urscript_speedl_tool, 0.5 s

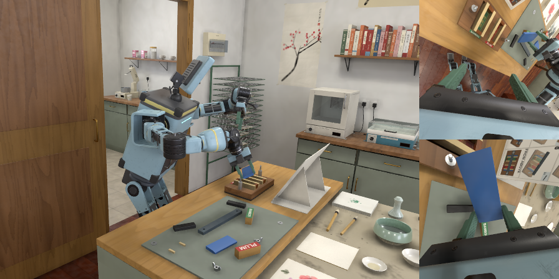R 210 568 1500, 46 89 -2, 89 -46 -3, 53. L 190 409 1879, -12 87 -48, -21 -49 -84, 96. Base. Camera 742, 1 26 97, 100 -4 0

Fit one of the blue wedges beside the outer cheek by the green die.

speedl(in_tool([0.150, 0.052, -0.032, -0.27, 0.70, -1.12]), a=5) # right
rq_move(150) # right
speedl(in_tool([0.085, 0.129, 0.128, -0.34, 0.00, 0.00]), a=5) # left
rq_move(173) # left
set_base([0.000, 0.000, 0.000])
